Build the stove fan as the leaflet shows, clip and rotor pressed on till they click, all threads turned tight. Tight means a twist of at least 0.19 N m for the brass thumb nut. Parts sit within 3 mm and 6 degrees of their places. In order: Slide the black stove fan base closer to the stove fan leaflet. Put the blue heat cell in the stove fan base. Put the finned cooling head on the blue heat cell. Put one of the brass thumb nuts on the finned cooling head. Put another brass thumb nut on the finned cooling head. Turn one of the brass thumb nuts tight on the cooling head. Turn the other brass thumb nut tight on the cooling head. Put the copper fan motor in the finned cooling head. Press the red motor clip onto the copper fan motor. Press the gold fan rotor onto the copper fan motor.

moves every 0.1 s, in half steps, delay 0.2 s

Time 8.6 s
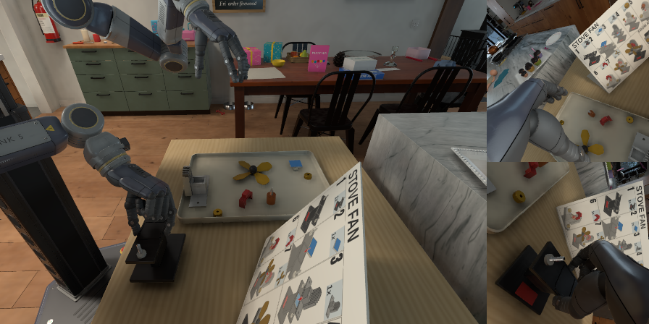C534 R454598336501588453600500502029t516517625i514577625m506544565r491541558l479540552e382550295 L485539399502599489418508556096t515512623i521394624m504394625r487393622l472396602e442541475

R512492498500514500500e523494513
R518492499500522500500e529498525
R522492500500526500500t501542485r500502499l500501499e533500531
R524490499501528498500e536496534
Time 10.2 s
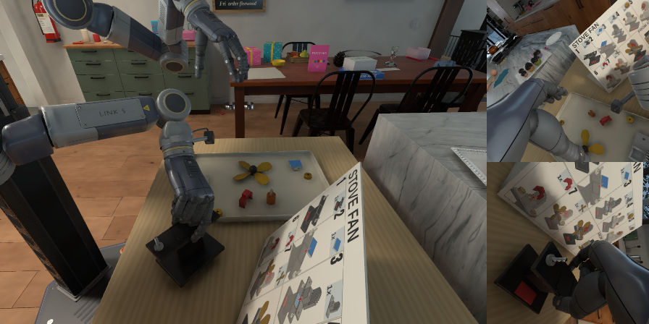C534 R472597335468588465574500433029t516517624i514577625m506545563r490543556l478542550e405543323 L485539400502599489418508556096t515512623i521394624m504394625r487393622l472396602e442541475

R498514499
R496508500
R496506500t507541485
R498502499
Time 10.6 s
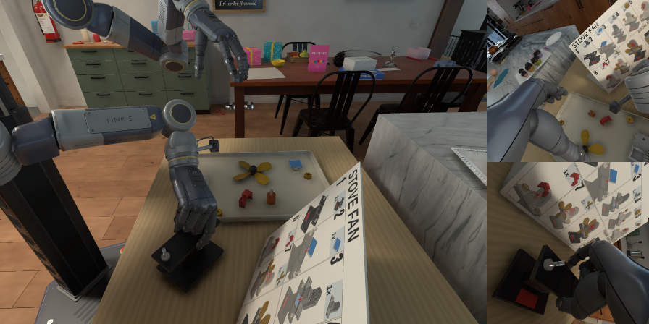C534 R473601335468588466573500432028t510518624i519577626m506545563r490543556l478542550e405544325 L485539399502599489418508556096t515512623i521394624m504394625r487393622l472396602e442541475

R498504499t507532491i501466489
Rt502511498i499488498
Rt499500500i501501500
Rt499499500i501503500
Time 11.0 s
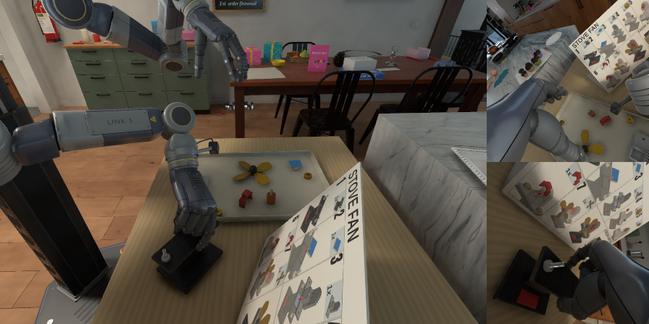C534 R472602335469588465573499432030t510516624i518576626m506545563r490543556l478542550e405545325 L485539400502599489418508556096t515512623i521394624m504394625r487393622l472396602e442541475

Rt499499500i501504501
Rt500498499i501505500
Rt503489500i499511500m500499505r500498504l500498504
Rt505489500i497508500m500498507l500499503
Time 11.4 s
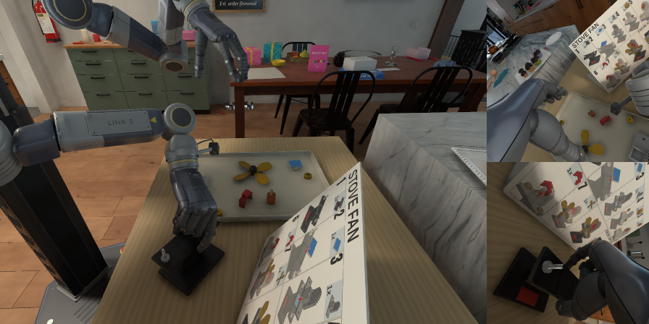C534 R473603335468588465573500432035t509513624i519580626m506545563r490543556l478542550e405545325 L485539399502599489418508556096t515512623i521394624m504394625r487393622l472396602e442541475

Rt505494501i497503500m500498508r500498507l501498506
Rt503501500m500500506r500499504l501499502
Ri499499499m500501504r500500504l500500502
Rt501502500r500500502l500500502
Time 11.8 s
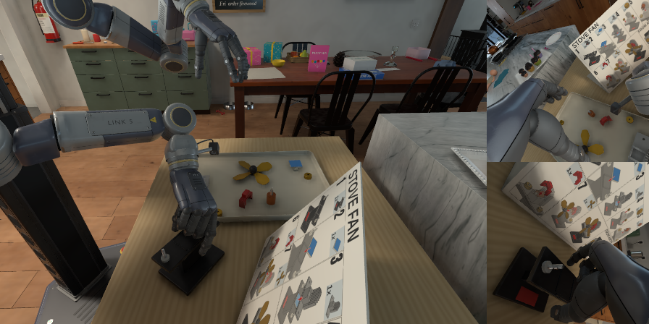C534 R473603335468588465573500432047t514503624i516588626m506543571r490541561l478540555e405545325 L485539399502599489418508556096t515512623i521394624m504394625r487393622l472396602e442541475

Rr500500502
Rm500500501r500500502
Rl500500502
Rr500499501
hold
Rl501499501
Li499500500m500507500r500502500
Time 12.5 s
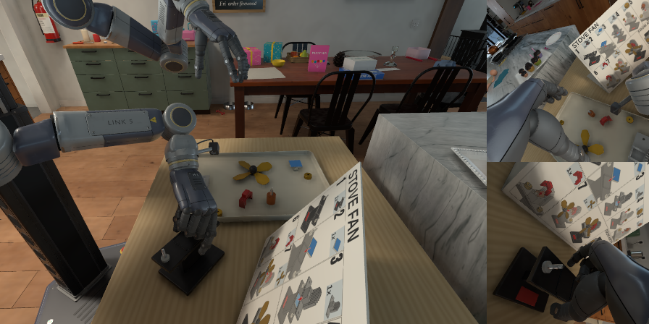C534 R473603335468588465573500432045t515506624i515587625m506544574r490540566l478540559e405545325 L485539399502599489418508556096t515512623i521394624m504394625r487393622l472396602e442541475

Li497500500m500533494r500520501l501508504
Li495500500m501555473r501551487l503537506
Li495500500m502550457r502562458l507561486
Lm502527461r502542447l506553460
Lm501508478r502515463l505526456
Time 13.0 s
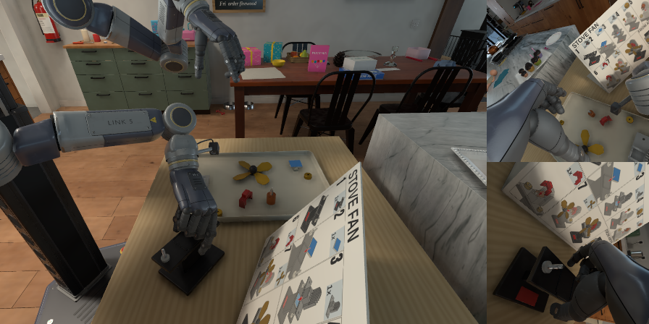C534 R473603335468588465573500432045t515506624i515587625m506544574r490540566l479539560e405545325 L485539399502599489418508556079t515512623i517395624m505440609r488432616l474421609e442541475

Lm500502493r501501486l501504474
Lm500501495l500500492
Lr500500498l500500498
Lr500500498l500500498
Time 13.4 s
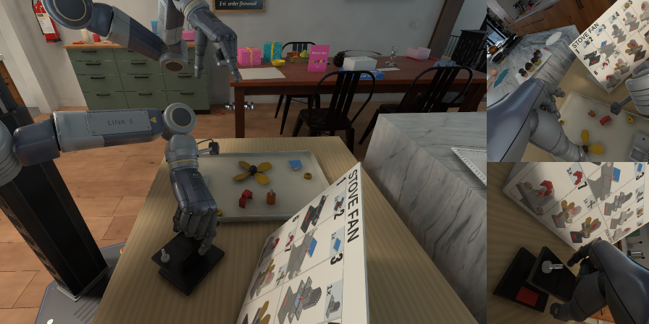C534 R473603335468588465573500432045t515506624i515587625m506544574r490540566l479539560e405545325 L485539399502599489418508556072t515512623i515395624m506456577r490460570l479461564e442541475

Lr500500498
Lr500500498l500500498
L498500499t500498501i500506502l500500497
R496480498 L511508505500496496500t500489502i500516502
R496456498e508482486 L528522511498492488500t500488501i500516501
R493438495506500496500 L544536518497488481500t500487501i500511500r500499500
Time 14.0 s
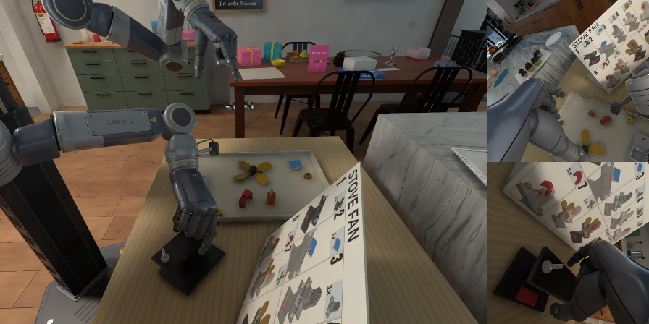C534 R472602335468588465573500432045t515506624i515587625m506544574r490540566l479539560e405545325 L486539400502599489418508556069t515511623i515398625m506457575r490460567l479461560e441542475

R487430488515500489500t500499500i500501500 L559548524497482475500t500492500i500509499
R483450482522500483500 L569556526497480475500i500505500
R479480478525498480500 L573560528497478475500t500497498i500505500
R477498476526498478500 L572566529498478480500t500492499i500503500e455546484
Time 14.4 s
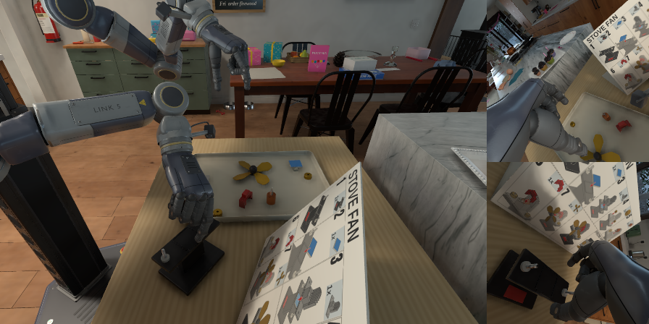C534 R472591334472591470574501432045t515506624i515588625m506544574r490540566l479539560e404543318 L496547404516598488414519548046t515496626i515414625m506457575r490460566l479461559e434550475

R479502476529498477500 L572570529498478484500t500498500i500504500m500500499r500500499e466536482
R478504480529498477500 L570572530498476488500t500489500i501515499m500500497r500500498l500499499e481526477
R478504480529498477500 L567574532500476496500t500496500i500501500m500500499r499500500l500499500
R479504478529498477500e424536474 L565576531500476504500t500488499i500508499r500500499
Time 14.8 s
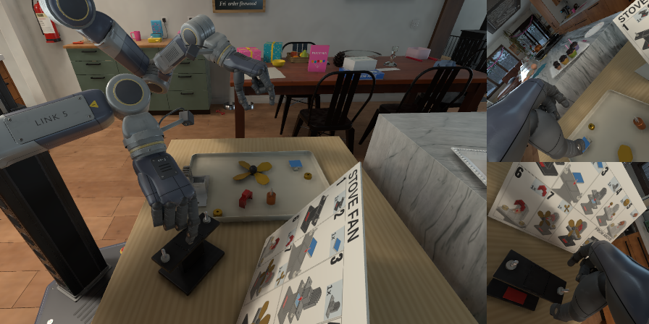C534 R468589330488599490575502434046t515505624i515588625m506544574r490540566l479539560e392550305 L514561410532594490412533533038t515491624i515419625m506457575r490460566l479461559e425560472

R477504476527500476500e421536481 L563578530500476511500t500501500i500493500m500500502r500500501
R477506478527500476500 L557578530501476520500t500502500i500494500
R478506480529498477500 L551578529500476526500
R478506480529498477500 L547574528501478529500l501501500
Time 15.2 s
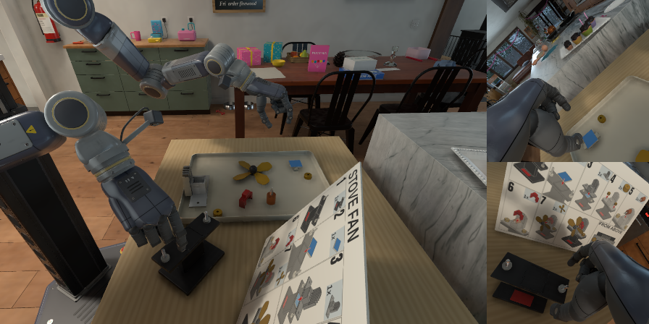C534 R464590325509599514576503435046t515505624i515588625m506544574r490540566l479539560e369562299 L530581418528596497405528515028t515484624i515424625m506457574r490460566l478460559e429560466

R479508478528498479500 L541574525501482530500
R479508478528498479500 L537572520499486523500
R479508478529498477500e430528539 L535568514500490515500
R478510480527498476500e436522541 L529556509501494509500
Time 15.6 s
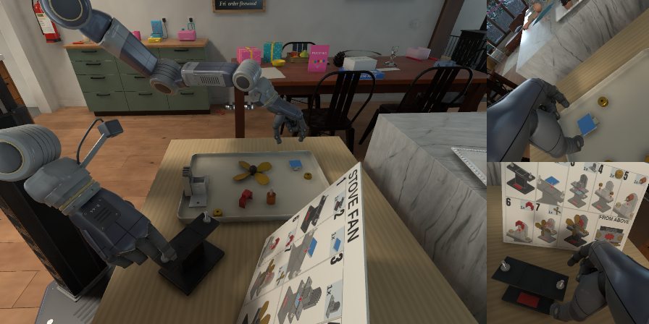C534 R460591321524590536578504437046t515505624i515588625m506544574r490540566l479539560e351570305 L539599425506600500400506500033t515487624i515419625m506457575r490460566l479461559e441554460

R478510480527498476500 L521540506
R478510480529498477500 L510522502
R479512478529498477500
R479514478529498477500
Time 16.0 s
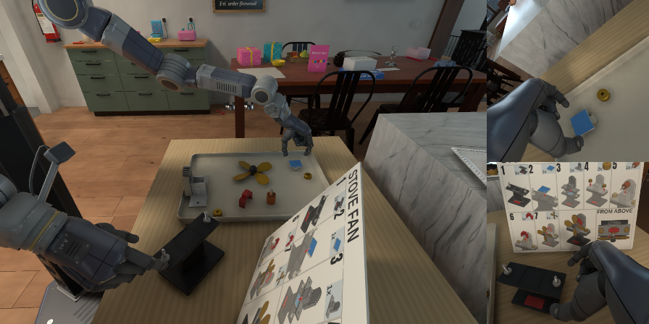C534 R457593318539575554579503439046t515505624i515588625m506544574r490540566l479539560e339575315 L545611427499600500400499497033t515487624i515419625m506457575r490460566l479461559e446551454

R480514481529498477500
R480512481529498477500
R480512481529498477500
R482514482527498476500
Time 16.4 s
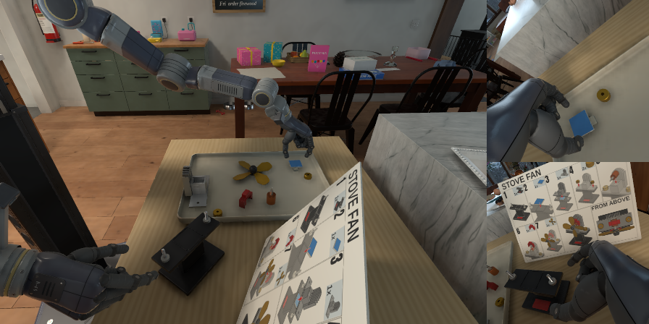C534 R454595314548556568580503440046t515505624i515588625m506544574r490540566l479539560e334576322 L545611427500600500400500497033t515487624i515419625m506457575r490460566l479461559e446551454

R484516485527498476500
R496520494525498480500
R511528505522498483500
R524528510513500488500
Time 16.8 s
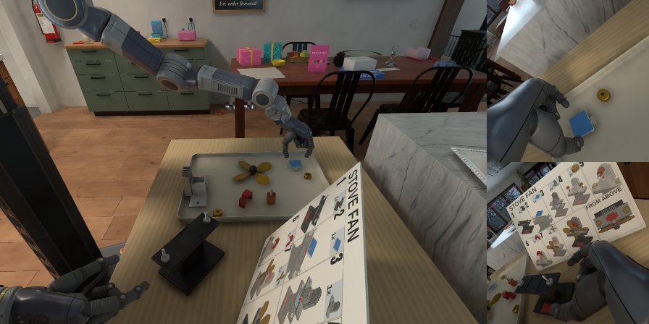C534 R451597310555531577581501442046t515505624i515588625m506544574r490540566l479539560e335577327 L545611427500600500400500497033t515487624i515419625m506457575r490460566l479461559e446551454

R529522514
R519514512
L497498501
hold
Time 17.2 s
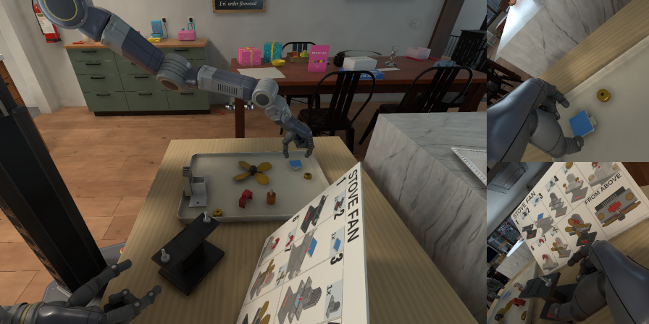C534 R456603313557517581582500442046t515505624i515588625m506544574r490540566l479539560e339577322 L545611427500600500400500497033t515487624i515419625m506457575r490460566l479461559e446551454

hold
hold
hold
hold
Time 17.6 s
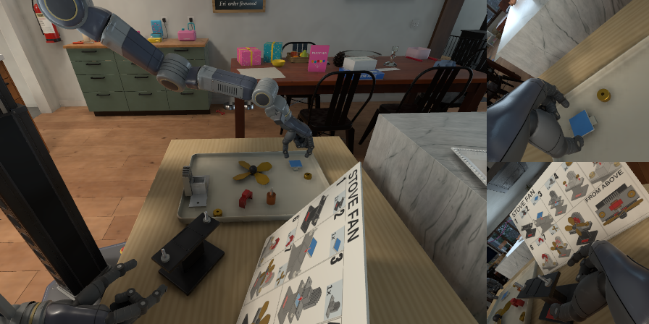C534 R456603313557518580581500442046t515505624i515588625m506544574r490540566l479539560e339577322 L545611427500600500400500497033t515487624i515419625m506457575r490460566l479461559e446551454

R497498501 L496496498
hold
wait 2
L497510501
L497524501
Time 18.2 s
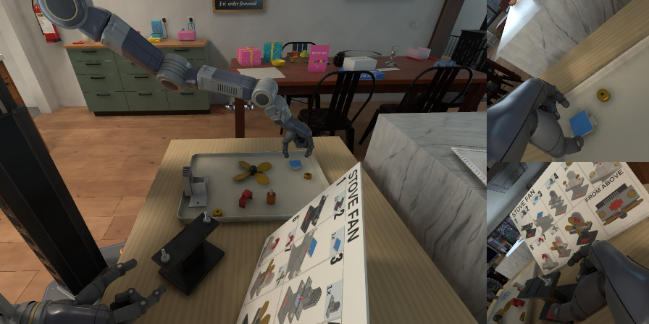C534 R456603313557518580581500442046t515505624i515588625m506544574r490540566l479539560e339577322 L545611427500600500400500497033t515487624i515419625m506457575r490460566l479461559e446551455

L497528501
L498526499t500495500i500504500
L496520498t500494500i500505500
L496514500
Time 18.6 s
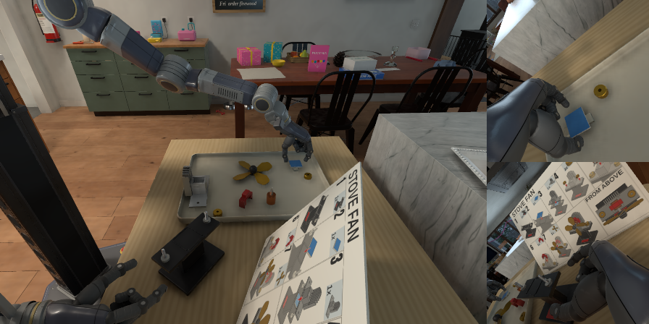C534 R456603313557518580582500442046t515505624i515588625m506544574r490540566l479539560e339577322 L545617427500600500400500497032t515486624i515420625m506457575r490460566l479461559e446552452

L497508501t500496500i500504500
Lt500497500i500504500
Lt500497500i500504500
Lt500496500i500504500
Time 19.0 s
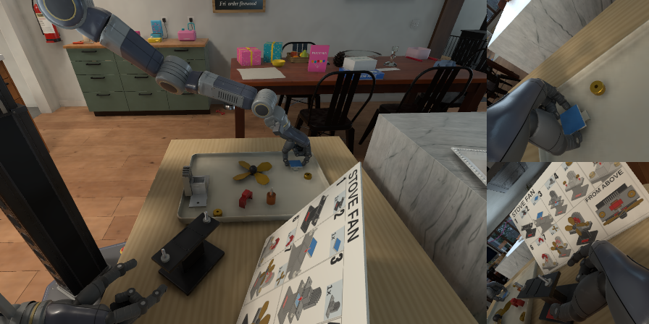C534 R456603313557518580582500442046t515505624i515588625m506544574r490540566l479539560e339577322 L545620427500600500400500497023t515480624i515426625m506457575r490460566l479461559e446552452

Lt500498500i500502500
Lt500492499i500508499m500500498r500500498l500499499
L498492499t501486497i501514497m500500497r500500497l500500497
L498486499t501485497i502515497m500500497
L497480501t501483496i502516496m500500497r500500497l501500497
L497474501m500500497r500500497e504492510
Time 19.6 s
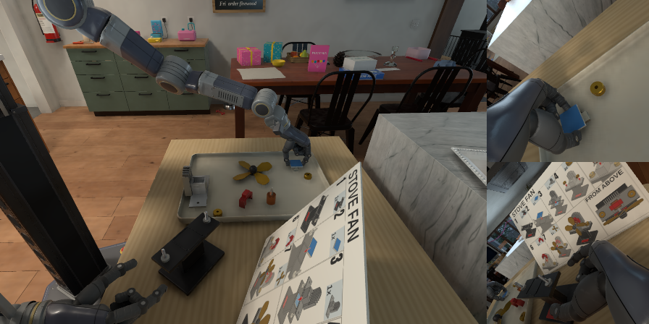C534 R456603313557518580582500442046t515505624i515588625m506544574r490540566l479539560e339577322 L545618427500600500400500497020t515478624i515428625m506457572r490460564l479461557e446552452

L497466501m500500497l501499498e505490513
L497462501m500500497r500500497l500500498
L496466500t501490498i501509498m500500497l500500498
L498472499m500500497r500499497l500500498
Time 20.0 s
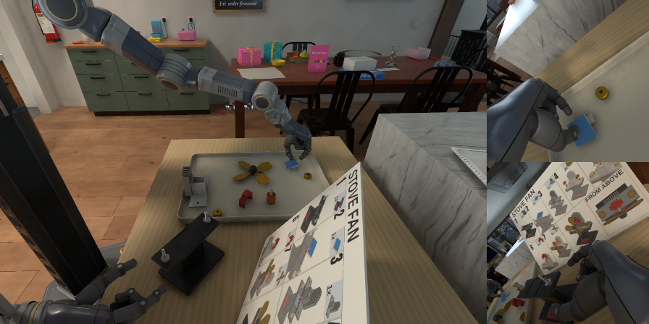C534 R456603313557518580582500442046t515505624i515588625m506544574r490540566l479539560e339577322 L545612427500600500400500497000t516463621i517442622m506457568r490460561l479460554e446551455

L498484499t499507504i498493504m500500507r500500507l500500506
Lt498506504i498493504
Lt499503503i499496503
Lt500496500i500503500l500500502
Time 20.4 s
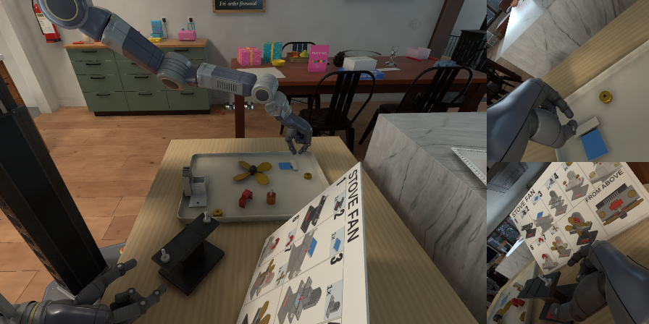C534 R456603313557518580582500442046t515505624i515588625m506544574r490540566l479539560e339577322 L545608427500600500400500497000t516464623i516440624m506457570r491460563l479461556e446550456

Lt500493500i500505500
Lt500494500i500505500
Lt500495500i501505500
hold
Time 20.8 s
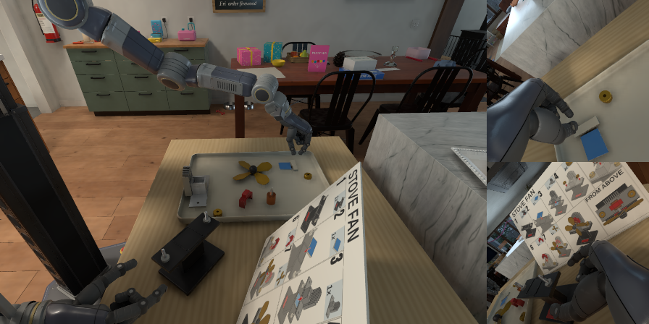C534 R456603313557518580582500442046t515505624i515588625m506544574r490540566l479539560e339577322 L545608427500600500400500497000t515461625i516441626m506457574r490460566l479461560e446550456

Lt499505501i499494502
Lt499522503i498477503
Lt499541501i498460500
Lt501545497i499461496
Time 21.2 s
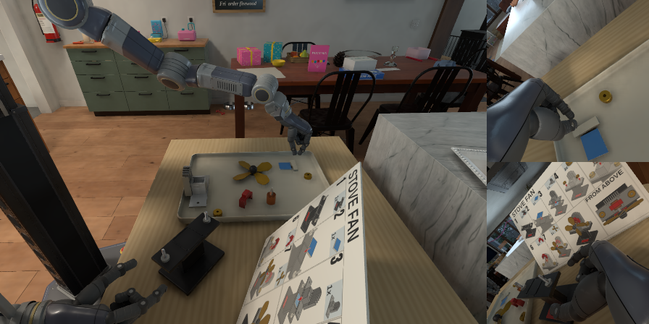C534 R456603313557518580582500442046t515505624i515588625m506544574r490540566l479539560e339577322 L545608427500600500400500497000t515461625i516441627m506457574r490460566l479461560e446550456

Lt501533496i501473496
Li501487497
hold
hold
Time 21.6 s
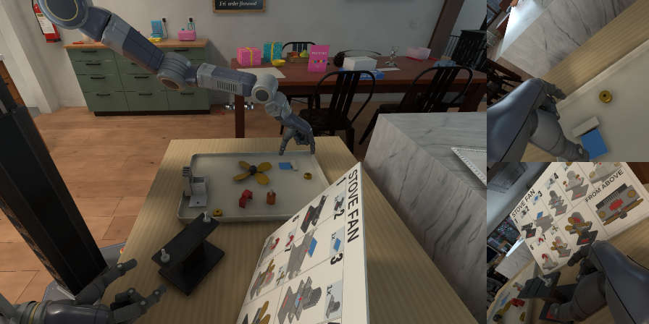C534 R456603313557518580582500442046t515505624i515588625m506544574r490540566l479539560e339577322 L545608427500600500400500497067t515509624i515397624m506457574r490460566l479461560e446550456

hold
L498496499
hold
Re499506497 Le502504501
hold
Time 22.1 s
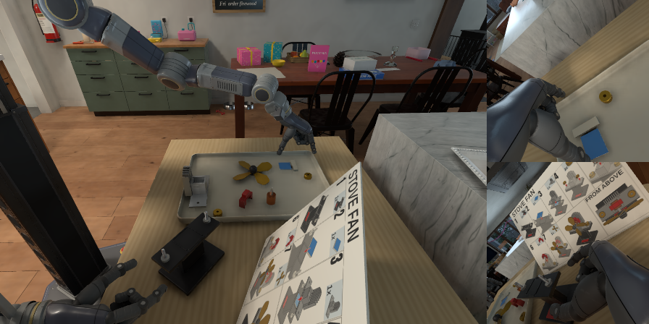C534 R456603313557518580582500442046t515505624i515588625m506544574r490540566l479539560e339577322 L545608427500600500400500497071t515512623i515395624m506457574r490460566l479461560e446550456

R497496501e497516501 L497496501e503512503
Re497522501 Le503516503
Re496524498 Le503520503
Re496524498 Le505518504
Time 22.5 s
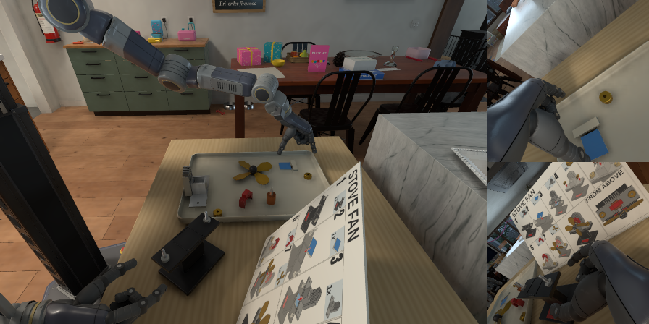C534 R456603313557518580582500442046t515505624i515588625m506544574r490540566l479539560e339579322 L545608427500600500400500497071t515512623i515395624m506457574r490460566l479461560e446552457

Re496528498 Le505522504
Re494532498 Le505524504
Re495534496 Le507524505
Re496536494 Le507526505
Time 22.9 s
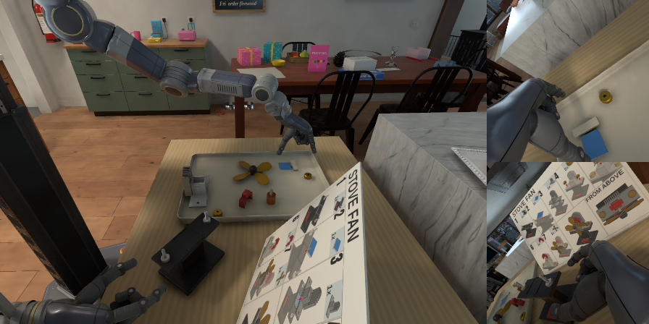C534 R456603313557518580582501442046t515505624i515588625m506544574r490540566l479539560e338585323 L545608427500600500400500497071t515512623i515395624m506457574r490460566l479461560e446557458

Re496538494 Le507528505
Re495538491 Le509526506
Re496536490 Le509526504
Re496536488 Le509526504
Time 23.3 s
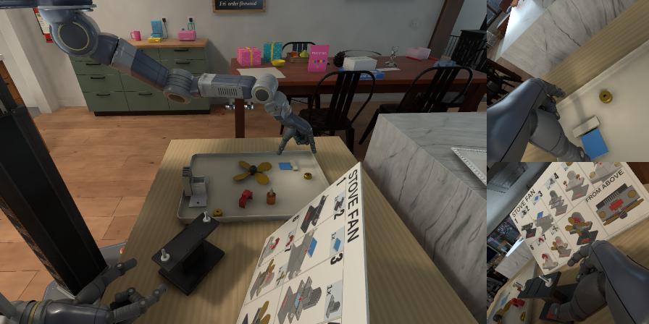C534 R456603313557518580581500442046t515505624i515588625m506544574r490540566l479539560e336595322 L545608427500600500400500497071t515512623i515395624m506457574r490460566l479461560e448565460

R498498499e497536486 Le509526504
Re498536484 Le510524502
Re498534484 Le510524502
Re497534481 Le510524502
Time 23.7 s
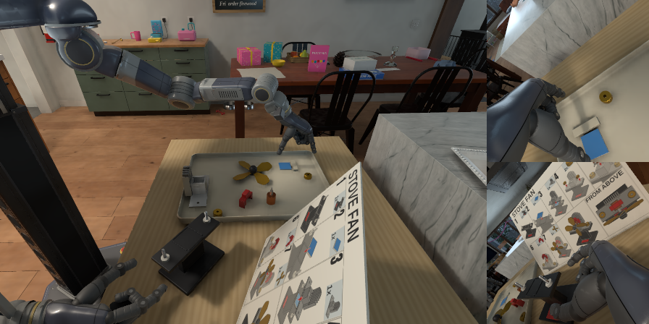C534 R456603313557518580582501442046t515505624i515588625m506544574r490540566l479539560e335603319 L545608427500600500400500497071t515512623i515395624m506457574r490460566l479461560e449571461

Re498534480 Le510524502
Re498534478 Le510522502
Re498532478 Le510522502
Re499530476 Le511522500
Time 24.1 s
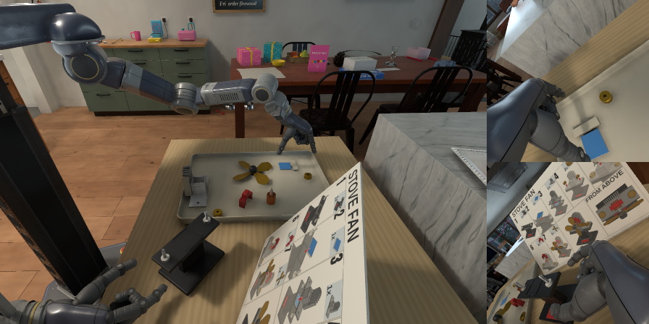C534 R456603313557518580582501442046t515505624i515588625m506544574r490540566l479539560e335611315 L545608427500600500400500497071t515512623i515395624m506457574r490460566l479461560e451576462

Re501530477 Le511522500
Re501528477 Le509520499
R497500501e501522481 Le509514499
Re502518486 Le507512499
